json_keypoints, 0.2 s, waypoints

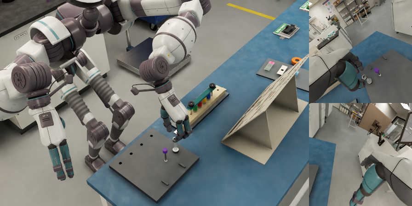R 703 -565 295, 0 1 -100, 86 -50 -1, 119, tips 21 -14 152, 30 130 154, 6 130 155. L 801 -173 130, -2 -1 -100, -100 6 2, 32, tips 21 -32 153, 34 -84 154, 9 -84 154. Base. Camera 1399 -837 1116, -53 51 -68, 74 67 -7
{"right": {"points": [703.0, -565.7, 415.2, 642.7, -529.7, 295.6, 762.8, -599.5, 294.7], "thumb": [21.3, -13.6, 151.9], "index": [29.9, 129.6, 153.6], "middle": [5.7, 130.3, 154.5]}, "left": {"points": [802.8, -171.3, 249.5, 774.8, -171.6, 130.0, 826.5, -174.4, 129.1], "thumb": [21.2, -32.1, 153.2], "index": [33.7, -84.4, 154.4], "middle": [9.1, -84.1, 154.1]}, "base": [0.0, 0.0, 0.000]}

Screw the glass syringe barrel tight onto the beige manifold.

{"right": {"points": [703.0, -564.6, 415.8, 642.7, -528.6, 296.2, 762.9, -598.4, 295.4], "thumb": [21.2, -13.5, 151.9]}, "left": {"points": [803.8, -173.5, 238.6, 776.9, -174.1, 118.7, 828.9, -176.2, 118.4], "thumb": [21.1, -31.6, 153.2], "index": [33.0, -84.4, 154.5], "middle": [9.2, -84.2, 154.1]}, "base": [-0.1, 0.1, 0.000]}
